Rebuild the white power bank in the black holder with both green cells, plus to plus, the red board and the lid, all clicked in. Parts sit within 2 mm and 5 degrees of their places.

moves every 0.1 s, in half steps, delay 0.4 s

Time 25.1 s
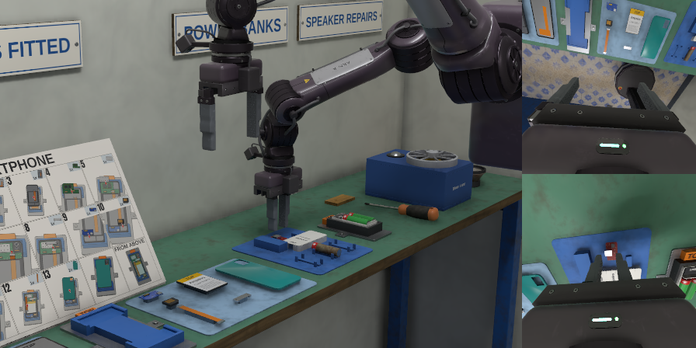C515 R513653697500600500567500574025e582552692 L489580586501600500557500582110e542495533

hold
R506498499500500500482
hold
hold
hold
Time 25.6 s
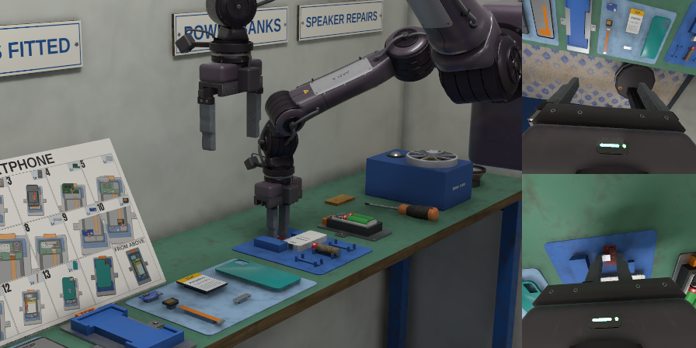C515 R513658697500600500567500574025e581555691 L489580586501600500557500582110e542495533

hold
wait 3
R504482501
R504464501
R511448505500508500500
R522442511500520500500
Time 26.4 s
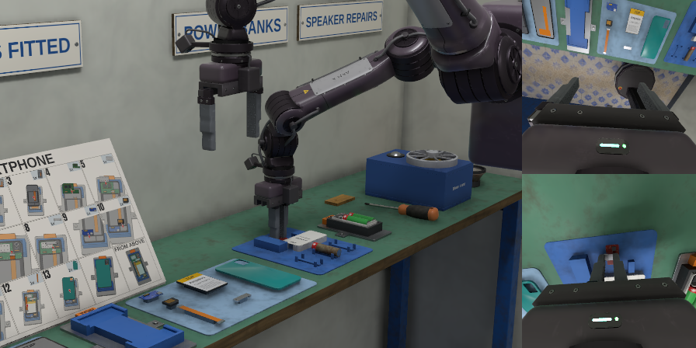C515 R513658697500600500567500574014e581555691 L489580586501600500557500582110e542495533

R546452528500550500500
R572468547500580500500
R584484558497598500500
R587494560497604500500
R588502558498606499500
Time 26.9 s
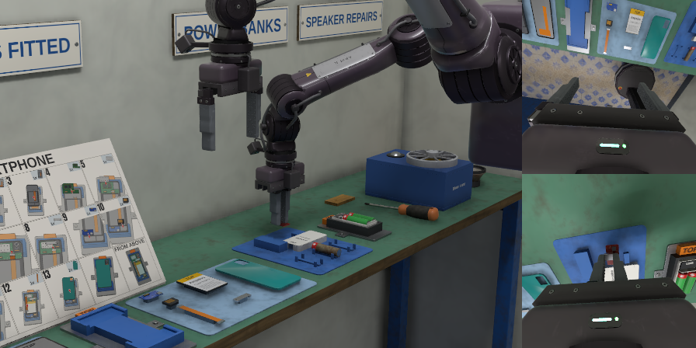C515 R514648698500600500572500569014e584548697 L489580586501600500557500582110e542495533

R585504556501602498500
R575504549501590498500
R560504540500572500500e546500528
R537506524500544500500e523488512
R516506509500520500500
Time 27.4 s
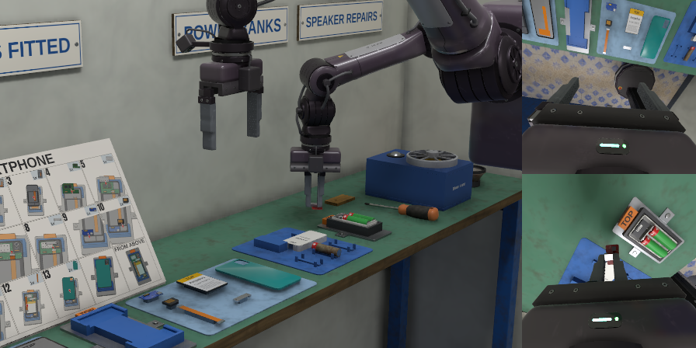C515 R535644713499600499599501486014e605548720 L490580587501600500558500582110e542495533

R506504502
R503502500
R503500500500500500500
hold
hold
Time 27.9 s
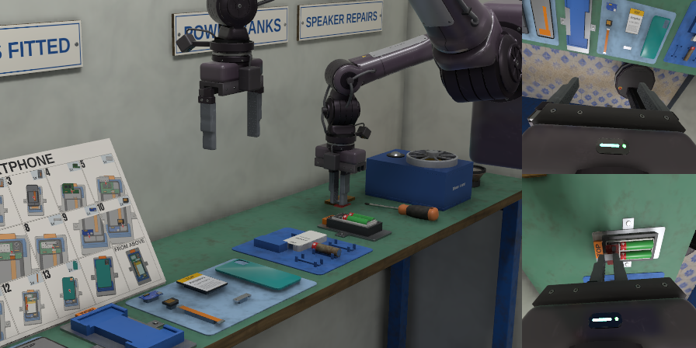C515 R549646722500600500576500435014e617548727 L490580586501600500557500582110e542495533

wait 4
R500498500
hold
hold
hold
R498506496
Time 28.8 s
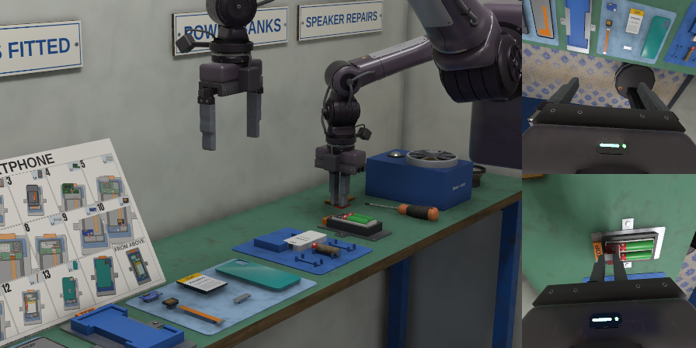C515 R549646722500600500576500435014e617549727 L489580586501600500557500582110e542495533

R496514495
R498518496
R501516498
R503512500
R503510500
R504508498
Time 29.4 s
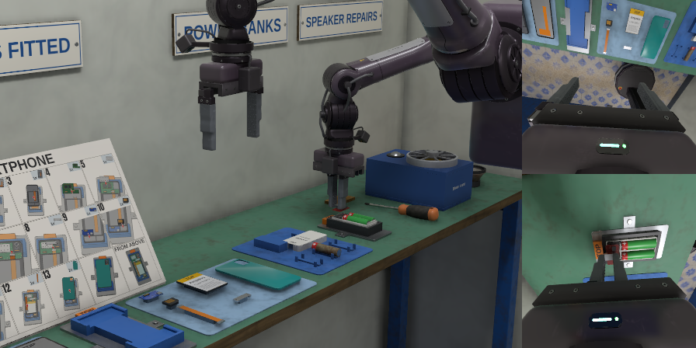C515 R547648721500600500576500435014e616550727 L489580586501600500557500582110e542495533

R506508499
R504512501
R504518501
R504524501
R504528501
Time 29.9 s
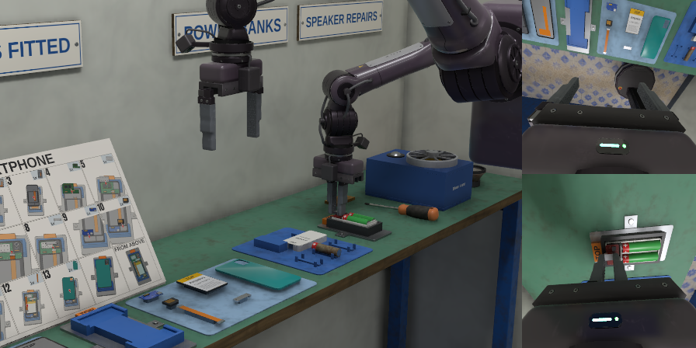C515 R547652721500600500576500435014e615552726 L489580586501600500557500582110e542495533

hold
R504528501
hold
hold
R503530500
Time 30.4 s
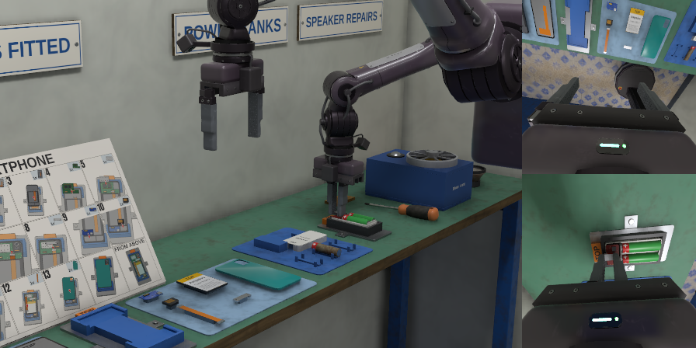C515 R547652721500600501576501435014e614552726 L490580586501600500557500582110e542495533

R503534500
R503536500
R503538500
hold
hold
R503542500
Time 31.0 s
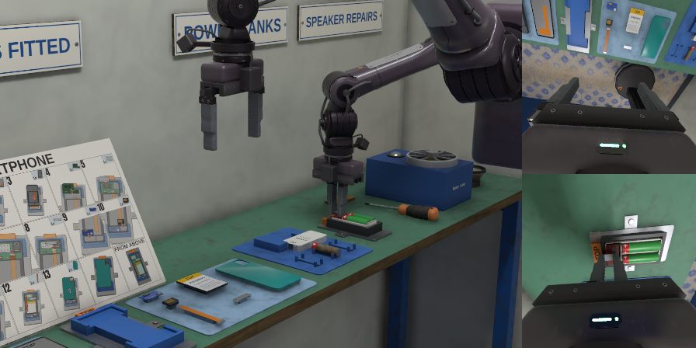C515 R547652721500600501576500435014e614553725 L490580586501600500557500582110e541495533

R503544500
R503546500
R503548500
hold
hold
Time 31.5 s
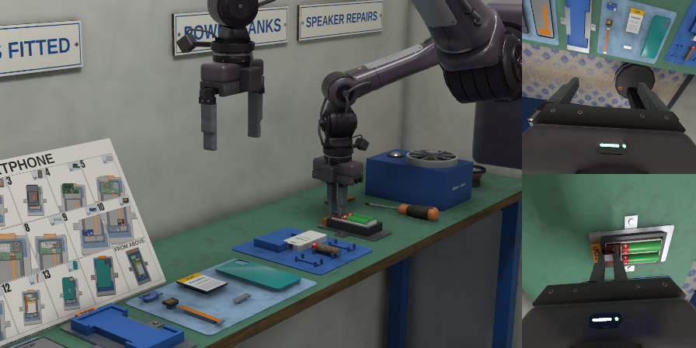C515 R547652721501600500576500435014e613553725 L490580586501600500558500582110e541495534

R503532500
R503518500
R503506500
R503498500
R504494498
R507494497
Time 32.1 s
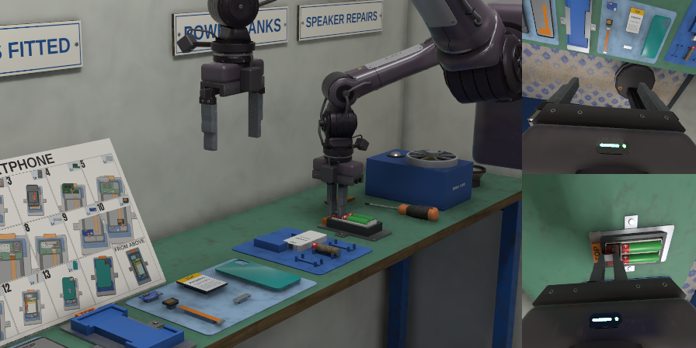C515 R547652721501600500576500435014e613553725 L490580586501600500557500582110e541495533

hold
R506498499
hold
hold
hold
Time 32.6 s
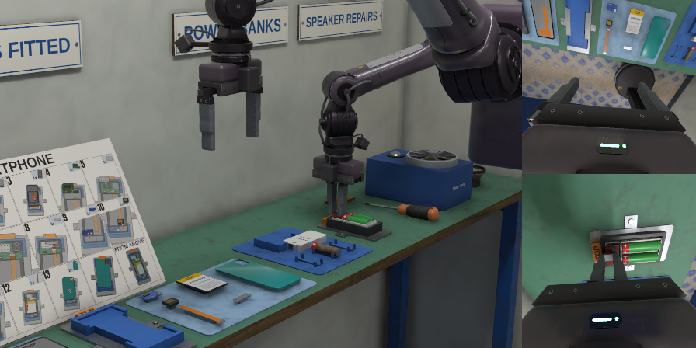C515 R548652721500600500576500435014e615552726 L489580586501600500557500582110e542495533

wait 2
R503500500
R504502501
R504504501
R504504501
R502504501
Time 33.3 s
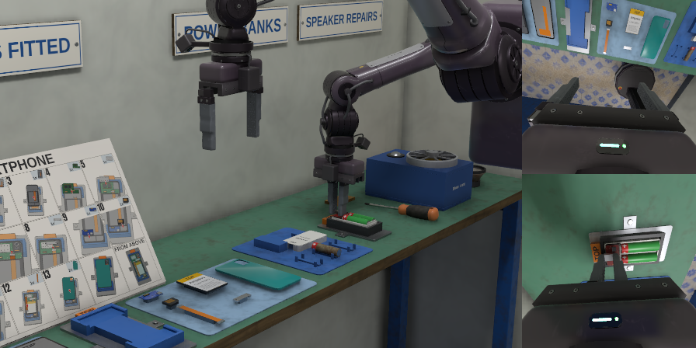C515 R548652721500600500576500435014e616552726 L489580586501600500557500582110e542495533

R500504500
R501508498
R501514498
R503518500
R503522500
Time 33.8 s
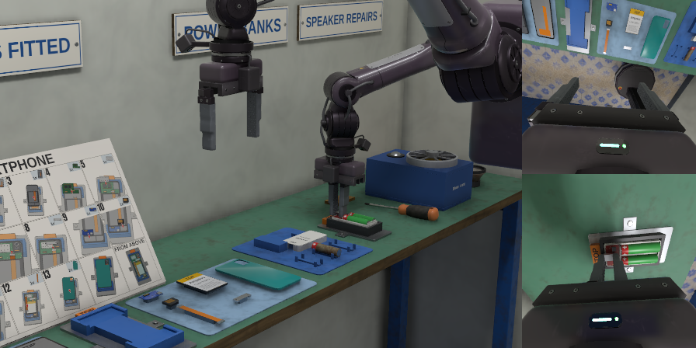C515 R548653721500600500576500435014e616553726 L489580586501600500557500582110e542495533

hold
R503522500
hold
hold
R503512500499502502510
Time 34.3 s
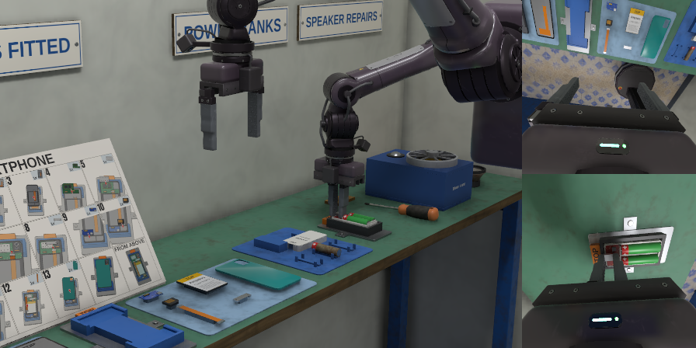C515 R548653721500600500576500435014e615553726 L490580586501600500557500582110e542495533

R503502500499502502505
R503500500
hold
hold
hold
hold
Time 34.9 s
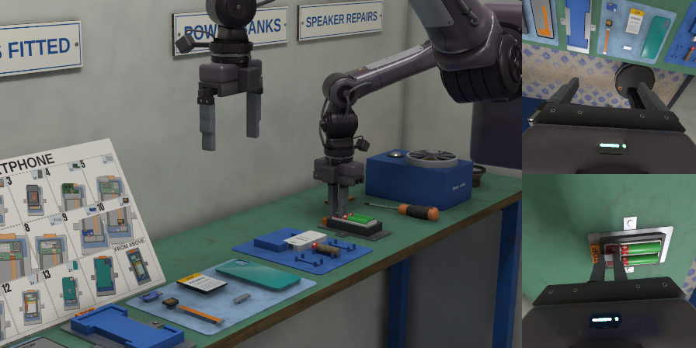C515 R548653721501600499576499435017e615553726 L489580586501600500557500582110e542495533

hold
R503492500
R503480500
R501470498502496501500
R500468497500488500540e494478498
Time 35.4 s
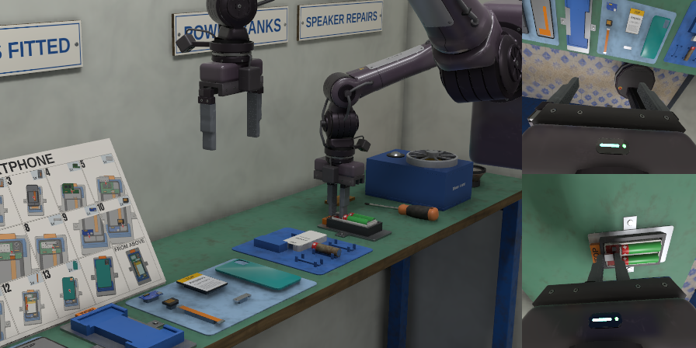C515 R548653721500600500576500435019e616553726 L489580586501600500557500582110e542495533

R495472489500470500540
R488480482500450500540
R484490474500426500540
R481496469500408500527
R478498462500398500500e460480476
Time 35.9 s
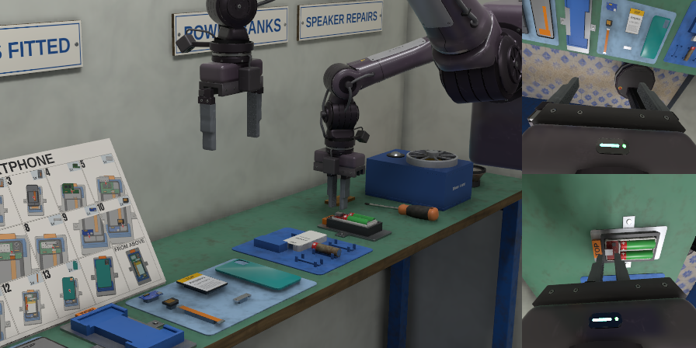C515 R548647721500600500580500440019e616550727 L490580586501600500557500582110e542495533

R478500462500394500500e460476476
R476498461499392502500e459480471
R476498461499390502500e461478469
R478498462502390501500
R477498464502392501500
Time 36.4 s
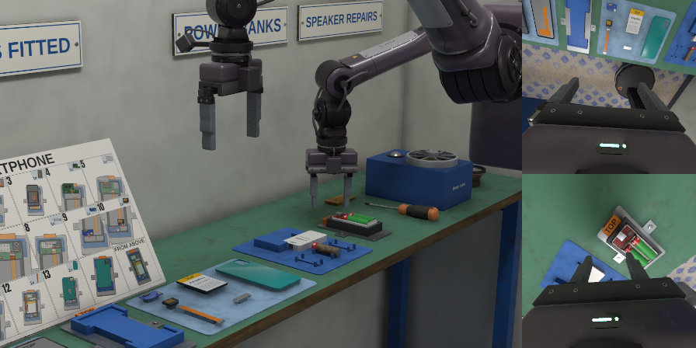C515 R542645712500600500599500516062e610545723 L489580586501600500557500582110e542495533

R478500462500392500500
R480500463499392502500e469494471
R478498465499394502500e473500473
R479498468500398500500e473506473
R481502469500410500500e474504471
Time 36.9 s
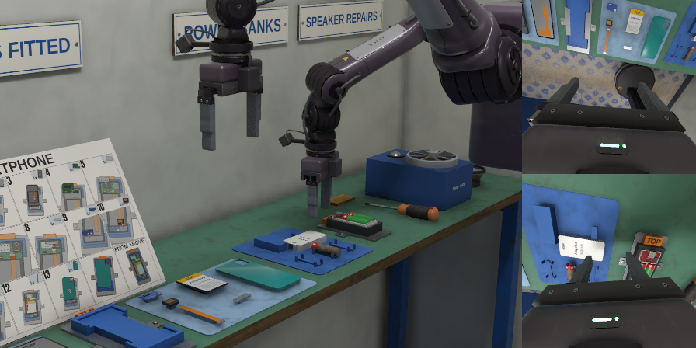C515 R535645702500600500536500593062e600538715 L489580586501600500557500582110e542495533

R484506474500424500500e479512478
R490508480500442500500
R495510487499460502500
R499512492499478502500
R502512497500490500500
